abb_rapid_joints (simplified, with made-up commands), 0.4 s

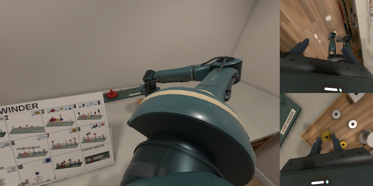R joints 77 115 -95 111 -111 70 88, 233 -621 54, 4 -32 -95, -100 -9 -1, 35. L joints -3 124 33 118 -46 96 -138, 306 294 338, 0 0 -100, 0 -100 0, 110. Torso joints 346. Base. Head -66 34. Camera 66 -80 493, 34 -75 -56, -91 -41 0
T_ROB_R: MoveAbsJ [76.7,114.5,-95.3,111.3,-110.7,69.6,88.1], v10, fine, tool0;
T_ROB_R: g_MoveTo 34.9;
T_ROB_L: MoveAbsJ [-2.5,123.7,33.1,118.3,-46.4,96.0,-138.3], v10, fine, tool0;
T_ROB_L: g_MoveTo 110.0;
Set_torso [346.4];
Set_base [0.0,0.0,0.0];
Set_head [-65.6,34.2];

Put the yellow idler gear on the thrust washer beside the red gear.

T_ROB_R: MoveAbsJ [75.7,113.1,-98.0,109.5,-111.7,66.2,89.0], v50, fine, tool0;
T_ROB_R: g_MoveTo 27.9;
